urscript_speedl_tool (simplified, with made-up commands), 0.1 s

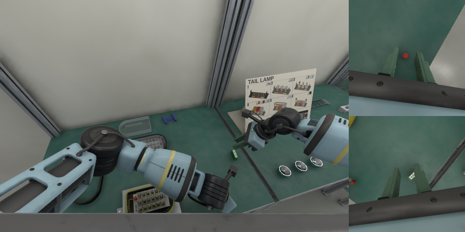R 266 532 354, -38 90 20, 47 0 88, 27. L 176 607 173, 35 91 21, 51 0 -86, 32. Base. Head 0 46. Camera 650, 0 72 70, 100 0 0

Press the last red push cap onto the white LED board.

right: speedl(in_tool([0.000, 0.000, 0.000, 0.00, 0.00, 0.00]), a=5)
right: rq_move(193)
left: speedl(in_tool([-0.030, -0.004, 0.073, 0.00, 0.00, 0.00]), a=5)
left: rq_move(180)
set_base([0.000, 0.000, 0.00])
set_head([0.00, 0.00])
